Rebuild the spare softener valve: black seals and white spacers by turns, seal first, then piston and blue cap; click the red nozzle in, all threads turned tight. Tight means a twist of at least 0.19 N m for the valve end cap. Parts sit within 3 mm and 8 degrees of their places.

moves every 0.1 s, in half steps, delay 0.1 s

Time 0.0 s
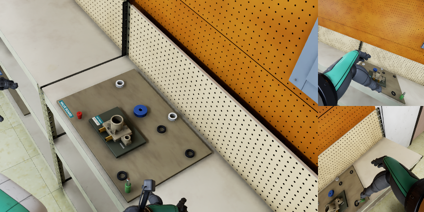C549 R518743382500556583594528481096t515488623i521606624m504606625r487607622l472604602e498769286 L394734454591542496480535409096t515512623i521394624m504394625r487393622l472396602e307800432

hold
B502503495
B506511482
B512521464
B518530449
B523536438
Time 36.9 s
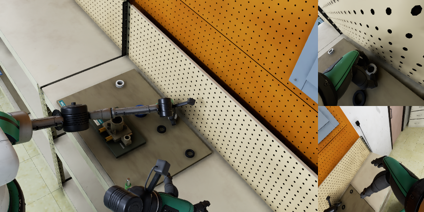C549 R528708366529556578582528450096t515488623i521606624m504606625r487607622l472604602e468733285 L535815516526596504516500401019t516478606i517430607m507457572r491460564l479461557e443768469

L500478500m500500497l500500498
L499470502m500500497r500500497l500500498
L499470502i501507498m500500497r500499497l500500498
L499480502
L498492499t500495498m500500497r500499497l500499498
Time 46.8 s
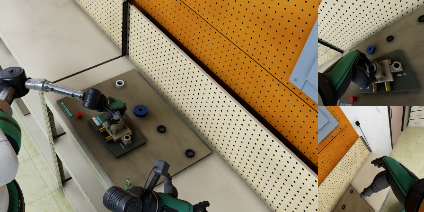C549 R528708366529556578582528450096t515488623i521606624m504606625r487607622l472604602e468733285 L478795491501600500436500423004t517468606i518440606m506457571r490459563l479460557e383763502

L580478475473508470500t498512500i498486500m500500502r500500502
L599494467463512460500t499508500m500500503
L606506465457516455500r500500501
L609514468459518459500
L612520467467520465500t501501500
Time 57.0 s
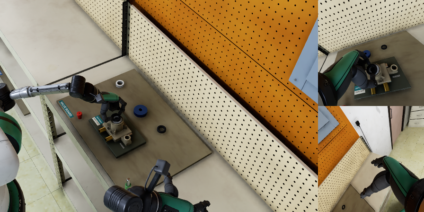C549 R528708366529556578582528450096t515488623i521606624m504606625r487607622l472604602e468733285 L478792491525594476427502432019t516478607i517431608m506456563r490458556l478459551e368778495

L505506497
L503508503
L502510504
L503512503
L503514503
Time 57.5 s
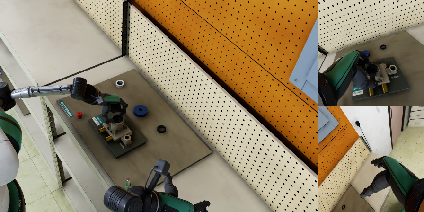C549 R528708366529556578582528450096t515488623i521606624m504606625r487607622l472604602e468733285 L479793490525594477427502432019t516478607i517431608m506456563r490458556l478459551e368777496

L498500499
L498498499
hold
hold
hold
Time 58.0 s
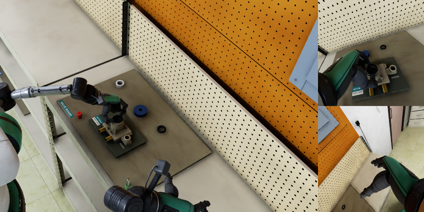C549 R528708366529556578582528450096t515488623i521606624m504606625r487607622l472604602e468733285 L479793490525594476427502432019t516478607i517431608m506456563r490458556l478459551e369777496

hold
hold
hold
hold
hold
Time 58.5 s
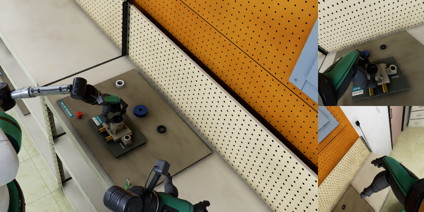C549 R528708366529556578582528450096t515488623i521606624m504606625r487607622l472604602e468733285 L479793490525594476427502432019t516478607i517431608m506456563r490458556l478459551e369777496

hold
L500500500500502500500t500497499i501504499
L500500500502504501500t500501500i500501500
L501498498506502505500i500499500
L503494497513500513500t500502500i500498500
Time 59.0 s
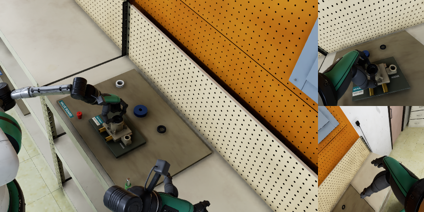C549 R528708366529556578582528450096t515488623i521606624m504606625r487607622l472604602e468733285 L479793490524594477426502433019t516478607i517431608m506456563r490458556l478459551e369777496

L504490495519500521500t500503500i500496500
L504490495525500526500i499495500m500501504r500501502l500501502
L500490497524500525500i499496499m500500506r500502506l500502505e533344532
L497492503519498521500t500500499m500501507l500501504
L496496502513498513500m500500506
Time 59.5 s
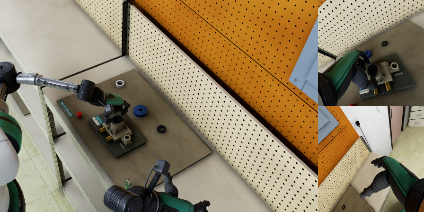C549 R528708366529556578582528450096t515488623i521606624m504606625r487607622l472604602e468733285 L479792490507600493426501433025t516481607i516426608m506457567r490459558l478460553e376753503

L497496500509500508500m500500505r500500502l501500502
Lr500500502
Lr500500502
Lr500500502l500500502
Lr500500502
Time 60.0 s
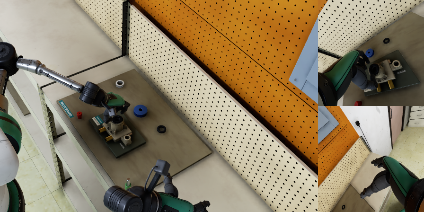C549 R528708366529556578582528450096t515488623i521606624m504606625r487607622l472604602e468733285 L478791491500600500426500432025t516481606i516425607m506456574r490460563l479460557e379736503

Li500501500r500500502l500500502
hold
Lr500500501
Ll501501501
L499500502t500498500i500503500
Lt501492500i501508500
L502502501t501489500i501512500
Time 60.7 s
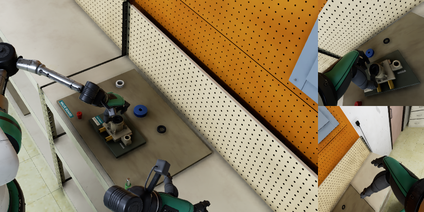C549 R528708366529556578582528450096t515488623i521606624m504606625r487607622l472604602e468733285 L478791491500600500426500433023t516480606i517427608m506456574r490460566l479461560e379736503

L502502501i501505500
L500502500499500502500t501493500i501505500
L500502500t499504500i500501499l500500499
L500502500t500506500i500502500l500499500
L500502500t500501500i500501500
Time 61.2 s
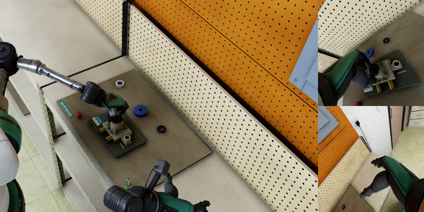C549 R528708366529556578582528450096t515488623i521606624m504606625r487607622l472604602e468733285 L478792491499600500426499433010t517471606i518437607m506456574r490460566l479461559e379735503

L500502500
L500508500t500496500i500501500
L500512500t500499500
L499516502t500498499i500503499m500500499r500500499l500500499
L497520500t501496498i501505499m500500497r500500497l500500497
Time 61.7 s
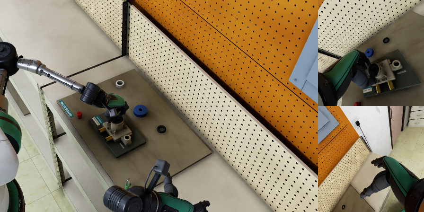C549 R528708366529556578582528450096t515488623i521606624m504606625r487607622l472604602e468733285 L479793491500600500426500433008t517471606i518438607m506456574r490460566l479460560e379735503

L497526500t501495498i501505499
L498530499i500504500m500500497r500500497l501500497
L497532500t501498501i500501501m500500497r500500497l501499498
L497536500t500500502i499499502m500500497l501499498
L496542499t500501503i499498503m500500497r500500497l500500498
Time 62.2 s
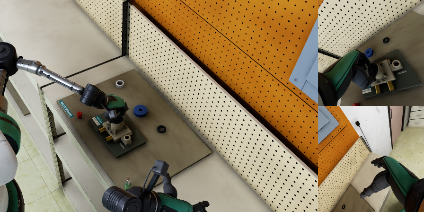C549 R528708366529556578582528450096t515488623i521606624m504606625r487607622l472604602e468733285 L479794491501600501426501433000t518464602i519443603m506456569r490460562l479460556e379735503

L496546499t500503504i499497504m500500497l500500498
L496550499m500499498r500499498
L498544499t501505505i499497504m500499500r500498500
L497540497t501505505i499496505m500500502r500499501l500500501
Lm500501503r500500502l500501502
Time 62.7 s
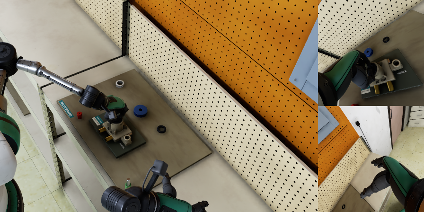C549 R527708366529556578582528450096t515488623i521606624m504606625r487607622l472604602e468733285 L479796491502600501426502432000t517463601i519443603m506456566r490459559l479460554e380736503

Lm500501504r500500503l500501503
Lt501506505
L497536497i499495505r500500502
L497516497t500509506i498491506m500500502l501500501
L497494500t498515506i497484505m500500502r500500502l501500502
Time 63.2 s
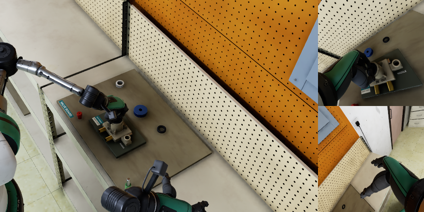C549 R527708366529556578582528450096t515488623i521606624m504606625r487607622l472604602e467733285 L479796491502600500426502432000t517463602i519443603m506457570r490459563l478461557e380736503

L497484516496498499500t499519505i497480504m500500502l500500502
L497478529492498494500t499516503i498483502m500500502r500500502l500500502
L497478536489498491500t499509500m500499502e482664490
L494482542488498490500i500498500r500501501e488634480
L494492567478494480500t501501500e478618467
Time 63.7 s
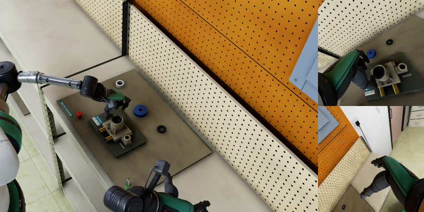C549 R528708366529556578582528450096t515488623i521606624m504606625r487607622l472604602e468733285 L478791497505600493427499431029t515483607i516422608m506457574r490459565l479461559e376757503

L492502599468490469500t501500500e469608456
L488516616467486465500
L488520619471486469500
L492524615484486479500
L496526610493484489500
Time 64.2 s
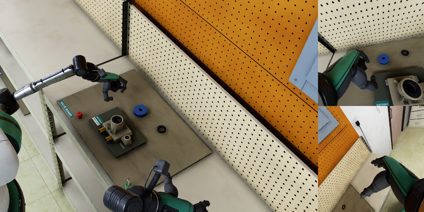C549 R528708366529556578582528450096t515488623i521606624m504606625r487607622l472604602e468733285 L477793523532590471434499425029t516484607i516422608m506456574r490460566l479461559e371783493

L501530604505484504500
L503534601511486514500
L504538591516490521500
L502542579518492522500e528452526
L501542562516494518500e525466517
